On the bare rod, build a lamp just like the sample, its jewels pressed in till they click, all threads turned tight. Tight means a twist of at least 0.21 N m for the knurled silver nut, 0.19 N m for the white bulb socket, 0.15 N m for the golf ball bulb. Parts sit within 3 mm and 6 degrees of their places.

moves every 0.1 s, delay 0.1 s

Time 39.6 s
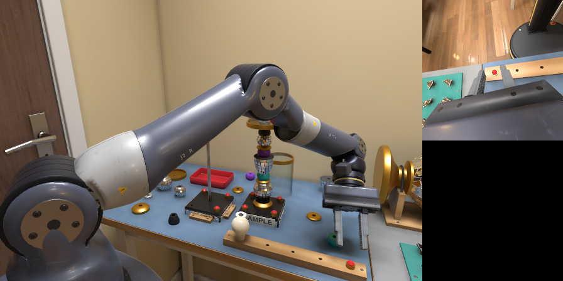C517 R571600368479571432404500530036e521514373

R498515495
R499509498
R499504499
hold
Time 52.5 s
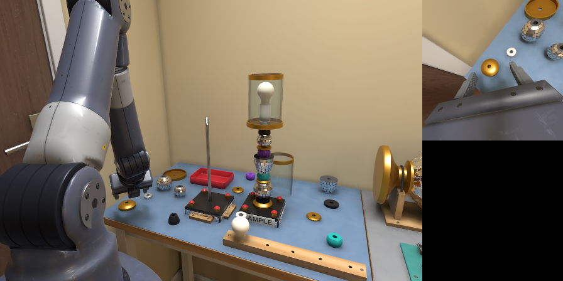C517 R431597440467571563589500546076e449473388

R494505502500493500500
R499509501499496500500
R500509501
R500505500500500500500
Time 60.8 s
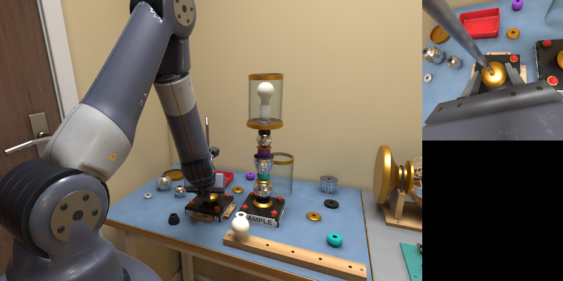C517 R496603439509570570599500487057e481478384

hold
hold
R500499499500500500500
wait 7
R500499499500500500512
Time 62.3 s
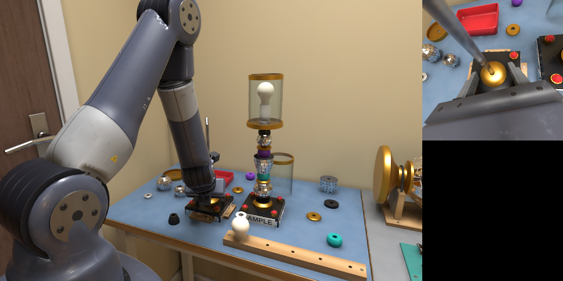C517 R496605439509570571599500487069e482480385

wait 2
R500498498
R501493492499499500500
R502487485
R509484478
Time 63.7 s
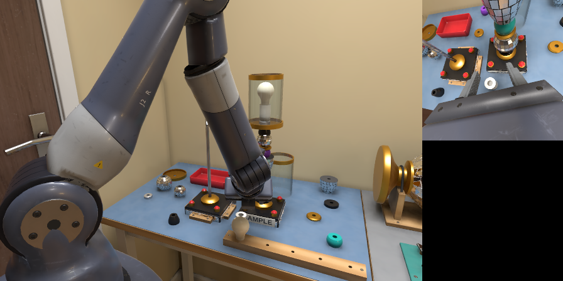C517 R526594414507569572599501489062e496474358

R557501501501498500500
R555502509500499500500
R554502514
R553501520
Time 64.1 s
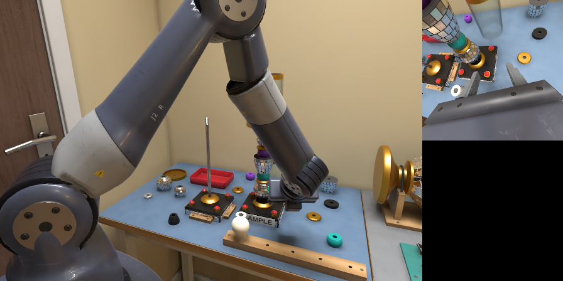C517 R550595413505568573600501493062e507482355

R551501523499502499500
R548502525499503499500
R546502527499503500500
R542504526499503500500
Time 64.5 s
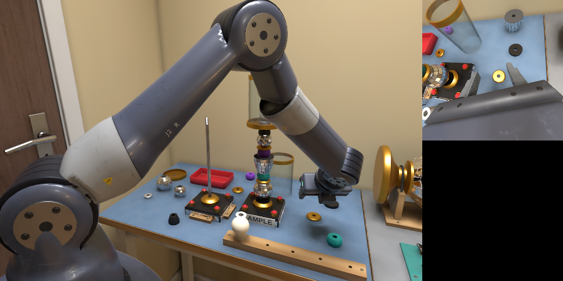C517 R573596423506569572600500491062e516493359

R535505523499503499500
R525507518
R514507512
R506506506
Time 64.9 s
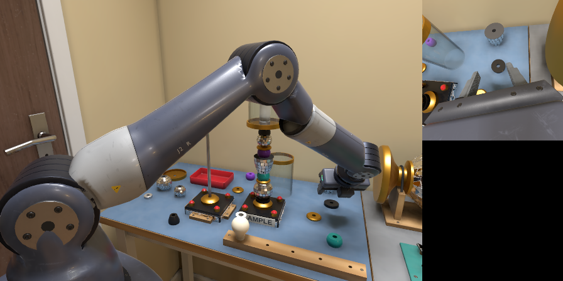C517 R589599432508571570599500488062e522506364

R502503503
R500501501
hold
hold
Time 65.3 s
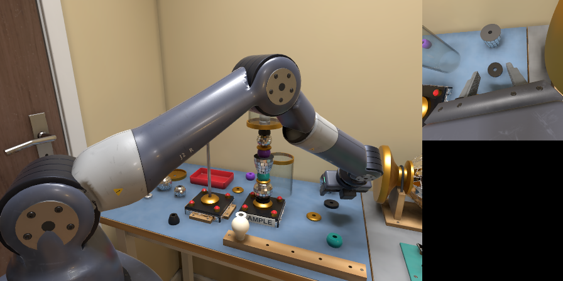C517 R591601434509571570599500488062e523510365

hold
hold
R498498500
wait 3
R501508505
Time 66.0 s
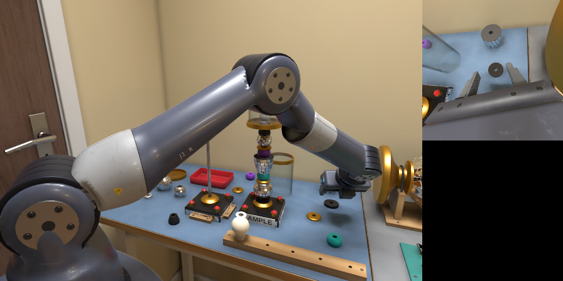C517 R591601434509571570599500488062e523509365

R502517511
R501522513
R501520510
R501515506
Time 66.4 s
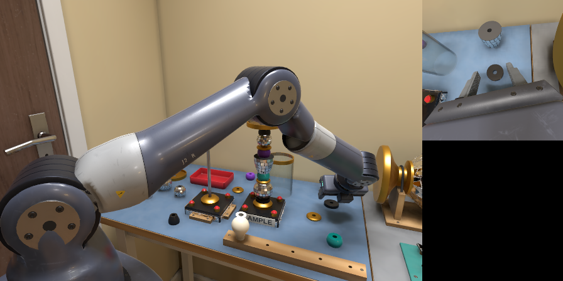C517 R591607438508571570599500488062e524516368

R500509503
R499503500
R499500499
R500499499500501500500
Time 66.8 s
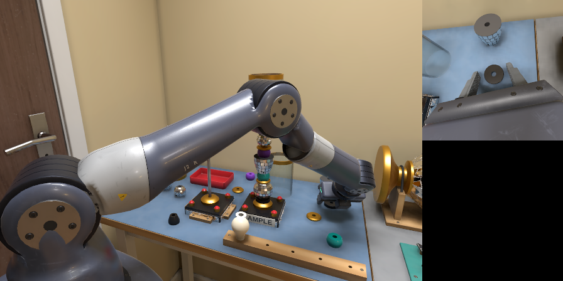C517 R592612440508571570599500488062e525520369

R499499500500501500474
R499499500500500500500
hold
hold
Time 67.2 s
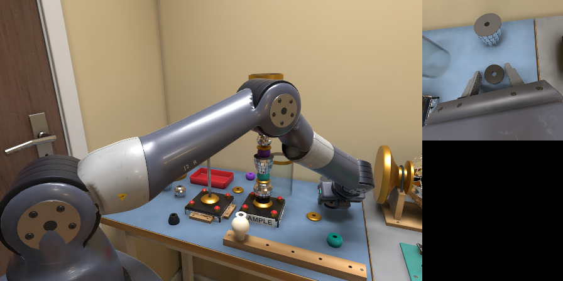C517 R592612440509571570599500487051e525520369

hold
hold
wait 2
R496489497500499500500
R491478494500498500500
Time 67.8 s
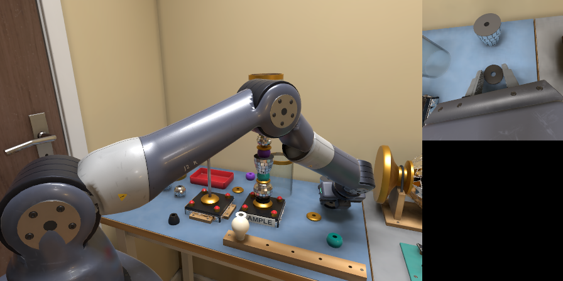C517 R592612440509571570599500487043e525520369

R480468488500496500500
R468464483500494500500
R460462478500492500500
R456464474500491500500
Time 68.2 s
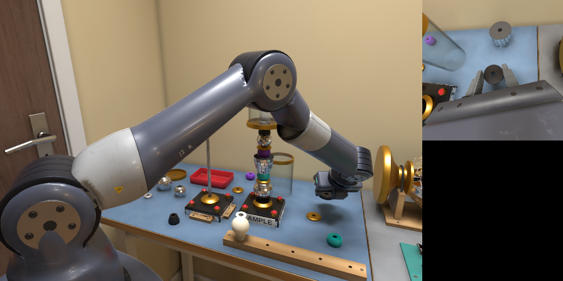C517 R581598434504570571600500494043e518500364

R454465472500492500500
R452465470499493501500
R452466471499495501500
R452466471500497501500
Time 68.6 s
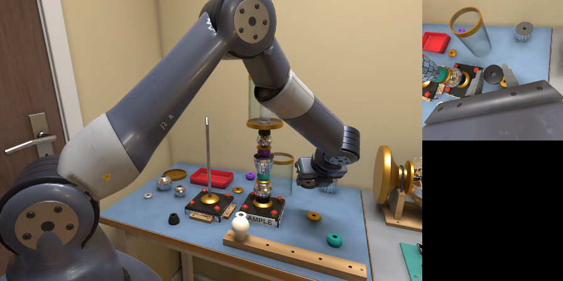C517 R561583422497571571600500505043e505480356

R451467474500498500500
R450468478500498500500
R448469486
R447469494500498501500
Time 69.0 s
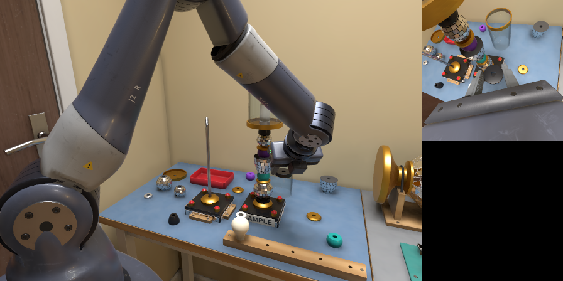C517 R540568412495571571600499507043e485464348

R446468503500497501500
R446467511
R448465517
R451462521500500500500
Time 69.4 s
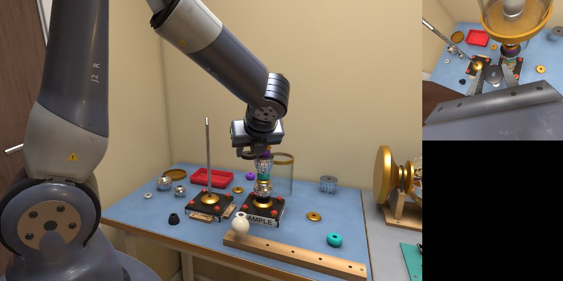C517 R517554415493571570600500509043e463456342

R457461523500502500500
R463463524501503500500
R472470522501503500500
R482479518
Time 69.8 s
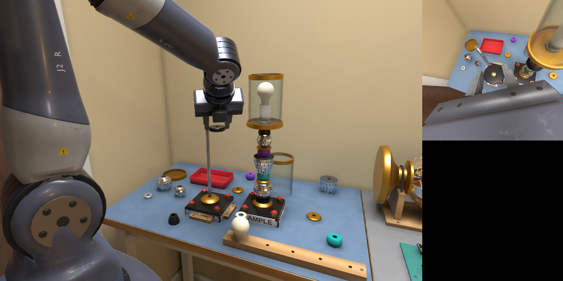C517 R499539425496571571600499506043e448453334

R491488512
R497495507
hold
hold
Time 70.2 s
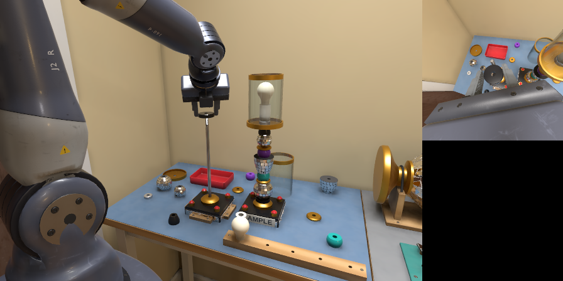C517 R495534430496571571600500506043e447453333

hold
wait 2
R501501499
hold
R501500500
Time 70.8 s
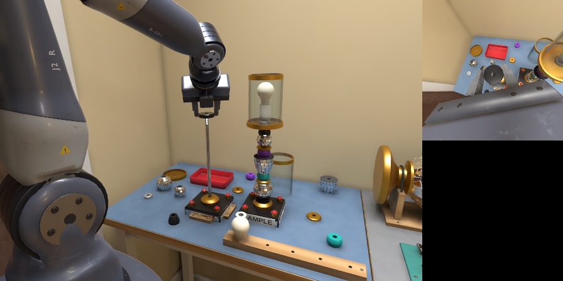C517 R496535430496571571600500505043e447453334

R501500500500501500500
hold
R500499501
R499500508
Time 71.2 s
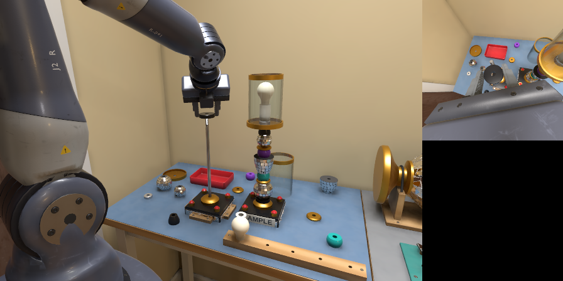C517 R496535430497571571600500505043e447453334

R499501515
R499500519
R499500518
R499501512
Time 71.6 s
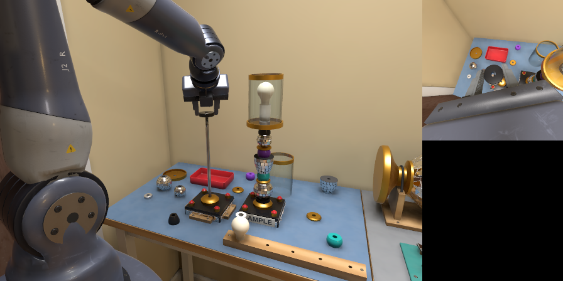C517 R495535438497571570600500505043e450454338

R500503506
R500502502
R500502501
R500504500
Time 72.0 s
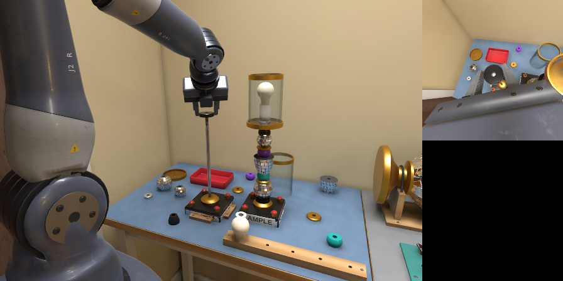C517 R495536439497571571600500505043e452454340

R500505499
R500503499
hold
hold
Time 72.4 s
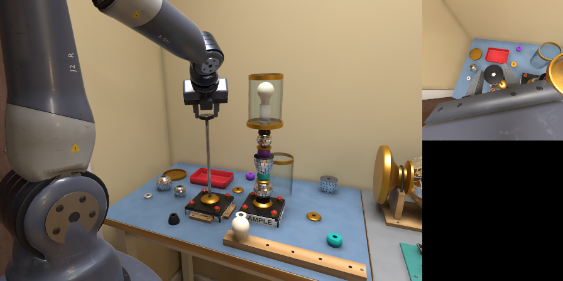C517 R495538439497571571600500505043e452454340

R501514499
R501530500
R500543500
R500550500
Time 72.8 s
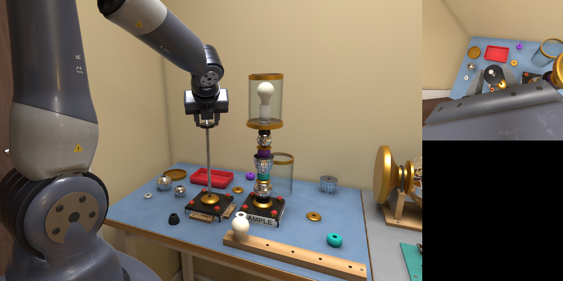C517 R495549440497571571600500505043e456455346

R500553499
R500552499
R500552500500499500500
R500550500
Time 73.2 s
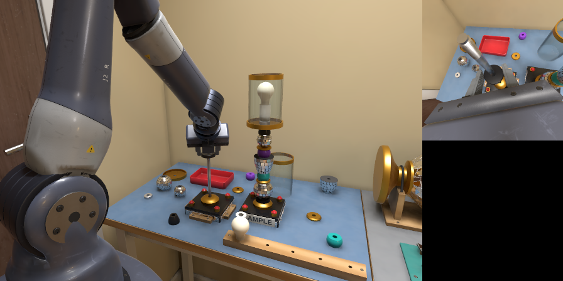C517 R495572440497571571600500505043e468461360

R500549499
R500547500
R501542500
R501534500
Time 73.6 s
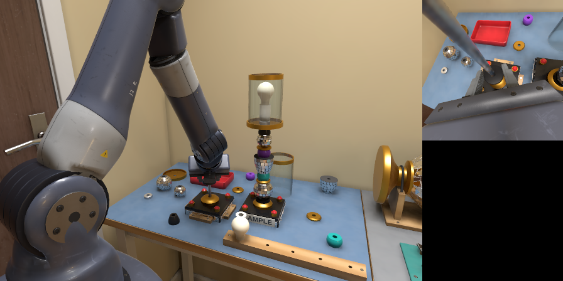C517 R495593440496571571600500505043e479472375

R500525499
R500517500
R500509499
R500502499500500500512
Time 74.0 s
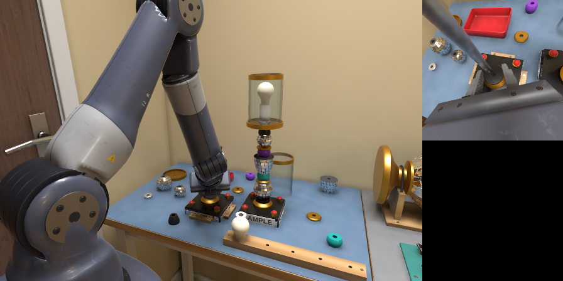C517 R496601440497571571600500505043e484477380

hold
hold
hold
hold
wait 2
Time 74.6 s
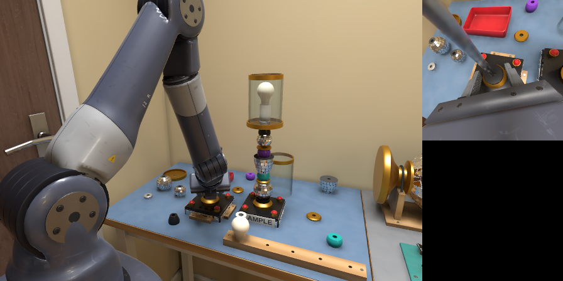C517 R496601440497571571600500505055e484478381

hold
R499499500
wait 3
R499492491
R496485483
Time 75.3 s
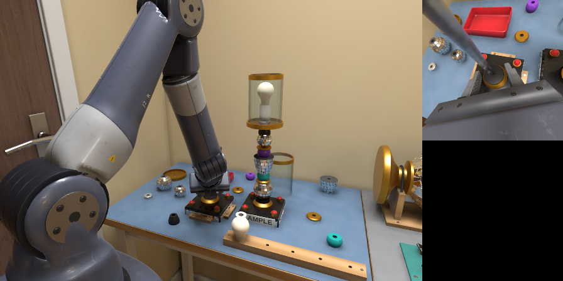C517 R495601440497571571600500505055e484478381

R487481477499500500500
R478482477498499500520
R471485483498498500500
R466489493498495500500
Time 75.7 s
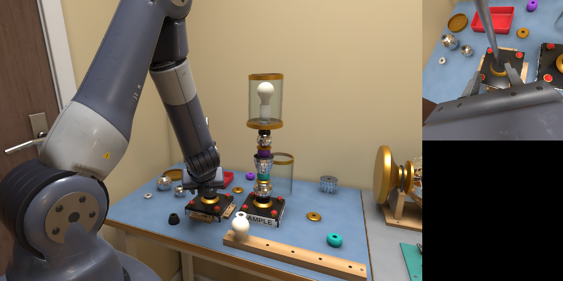C517 R488593430496572569600500506059e476468372

R463492511499489500500
R463494528502485501500
R464495541503484501500
R464496548503486501500
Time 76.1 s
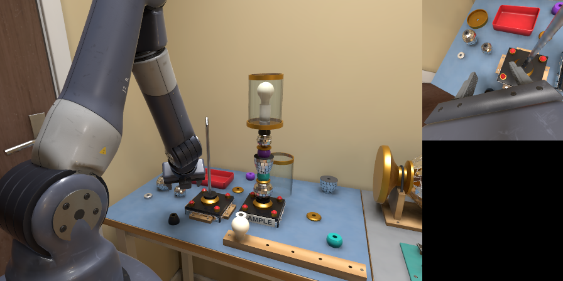C517 R473590438484572568597500522075e468468376

R466498551502490501500
R469500551501493501500
R473502547500495500500
R479504539500497500500
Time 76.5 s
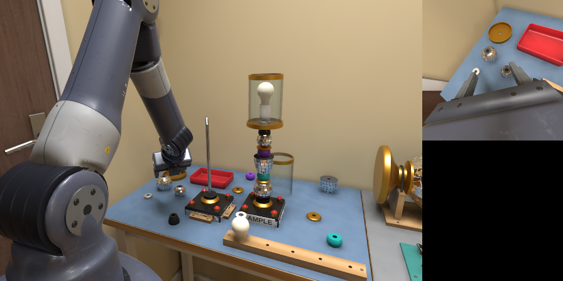C517 R460590458475570566593500536075e463472384

R486506527500498500500
R493507516
R498506507
R499504502
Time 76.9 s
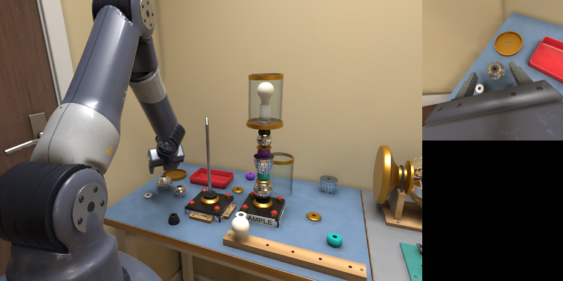C517 R453593471473571565592500539075e460477391

hold
hold
R501499499
hold
hold
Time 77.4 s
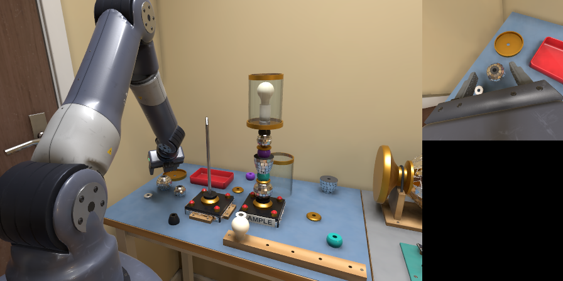C517 R453594471473571565592500539075e460478393

hold
R498510503
R497522508
R496528509
R497527507
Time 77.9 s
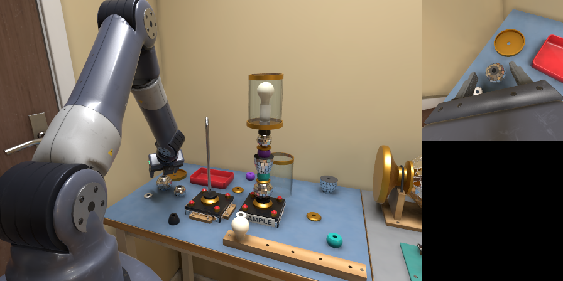C517 R452600474473571565592500539075e460485399

R498520504
R500513501
R501506499
hold
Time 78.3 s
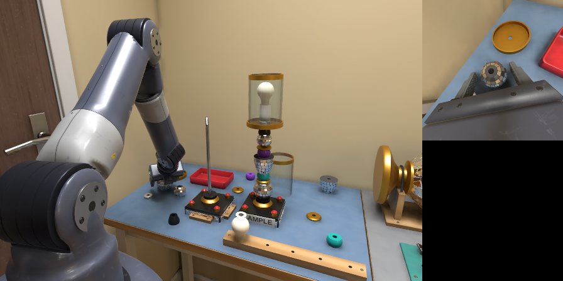C517 R451608476473571565592500539075e460490403

hold
R500499499500500500475
hold
hold
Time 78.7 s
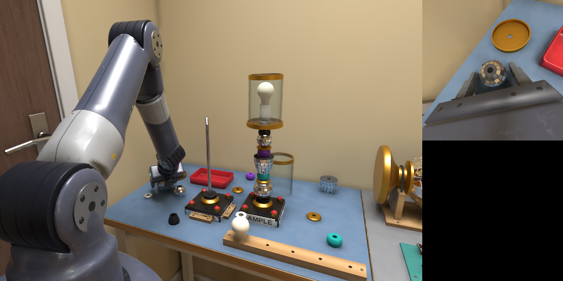C517 R451609475473571565592500539064e460490403

hold
hold
hold
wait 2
R501488497
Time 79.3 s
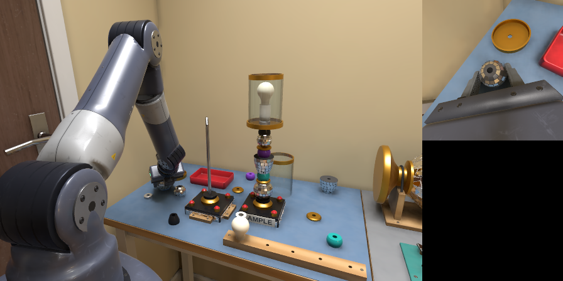C517 R451609475473571565592500539056e460490403

R503475494500499500500
R507465485500498500500
R511460476500497500500
R515458467500496500500
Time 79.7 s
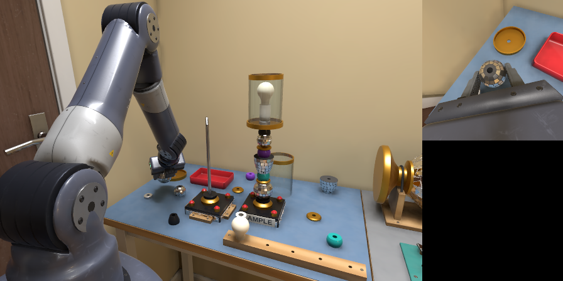C517 R454595470471571564591500541056e461479393

R519459461500495500500
R522460458500495500500
R524461456500496500500
R524463456500496500500
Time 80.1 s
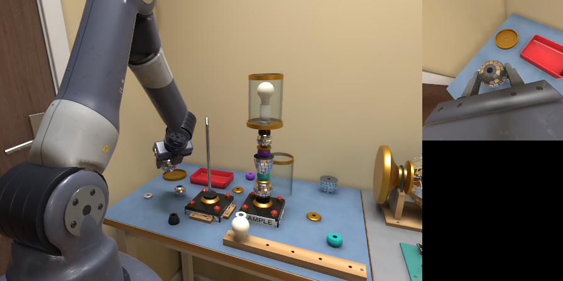C517 R463578452467571563588500547056e464465373

R525463457500496500500
R527463459
R529461461499498500500
R530460467
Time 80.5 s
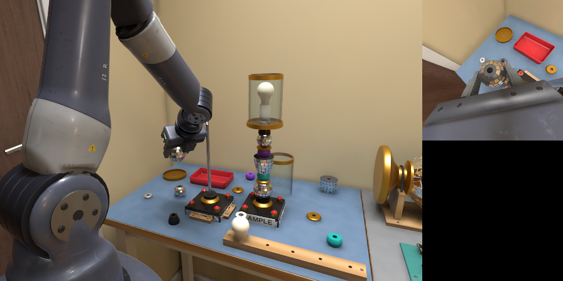C517 R474561434464571561586500551056e461457352

R533459474500500500500
R538456481500503500500
R541456486500506500500
R540459492500508500500
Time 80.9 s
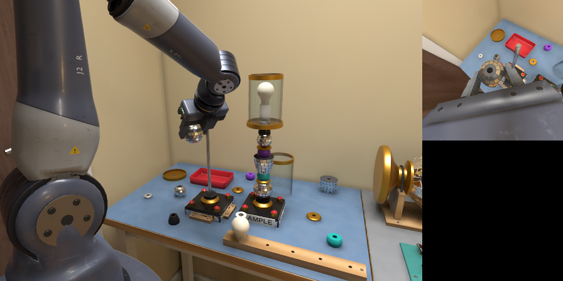C517 R490543425467571562588500547056e456455341

R536463496500508500500
R524475501500506500500
R512486503
R504494504501501500500
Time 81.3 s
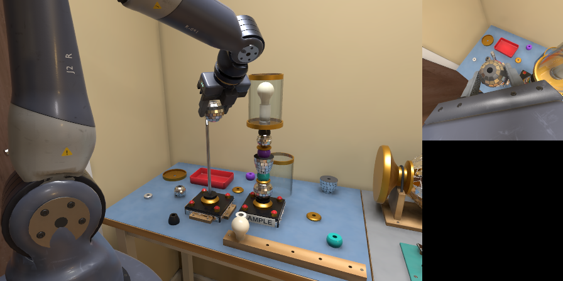C517 R500532424472571565592500539056e456454339

R501497503
hold
hold
hold
R494500512
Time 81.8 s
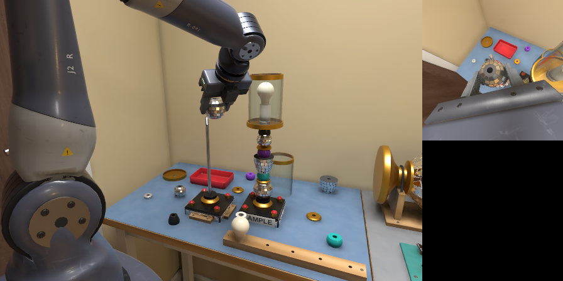C517 R501531425473571565592500539056e456454340

R489500524
R487500529
R488500527
R491501519
